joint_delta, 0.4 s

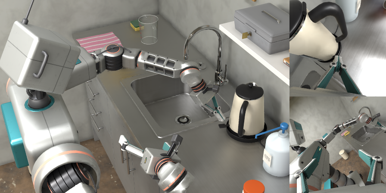R joints 23 48 28 129 -78 109 -29, 311 -265 384, 2 97 -24, 90 -12 -43, 144. L joints 93 12 -101 57 -104 60 -45, 791 52 97, 44 -30 -85, -88 -31 -35, 0. Torso joints 338. Camera -64 -1321 1354, 28 77 -58, 92 -38 -5

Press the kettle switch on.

R500500501500500501500501 L486461492417513520450501
